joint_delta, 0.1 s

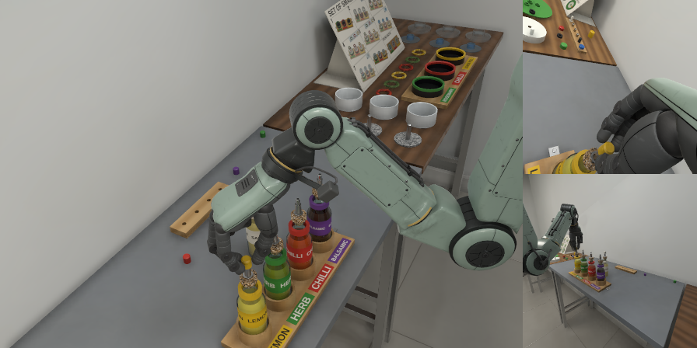R joints -36 4 132 10 -100 -12, 402 306 214, 0 0 -100, 60 80 0, 13, tips 19 40 149, 31 72 150, 8 72 149, -13 51 67. Torso joints 763. Base. Camera -27 702 810, 56 -58 -59, -75 -66 -6

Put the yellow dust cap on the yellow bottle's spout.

R501505502501493501501t500499500i500500500m500500500r500499502 B500500500
